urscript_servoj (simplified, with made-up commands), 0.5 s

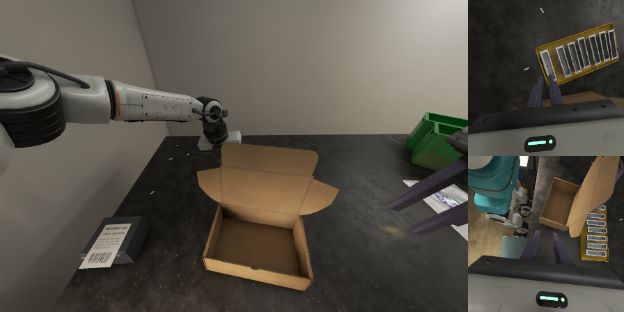R joints 128 90 -100 116 -51 98 -54, 313 -306 284, -1 50 -87, 100 1 0, 34. L joints 111 8 -126 66 -52 55 38, 592 8 136, 15 -24 -96, -13 -97 22, 15. Torso joints 386. Base. Head 0 37. Camera 157 0 530, 80 0 -60, 0 -100 0
right: servoj([2.2253, 1.5652, -1.7441, 2.0315, -0.8851, 1.7129, -0.9355])
right: rq_move(187)
left: servoj([1.9354, 0.1314, -2.1924, 1.1581, -0.9118, 0.9666, 0.6602])
left: rq_move(226)
set_torso([0.386])
set_base([0.000, 0.000, 0.0000])
set_head([-0.0010, 0.6399])

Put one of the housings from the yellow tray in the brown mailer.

right: servoj([2.2244, 1.5662, -1.7451, 2.0320, -0.8851, 1.7117, -0.9369])
left: servoj([1.8188, 0.0430, -2.2211, 1.0761, -0.9841, 0.8713, 0.8796])
set_base([0.000, 0.000, -0.0001])
set_head([0.0002, 0.6401])
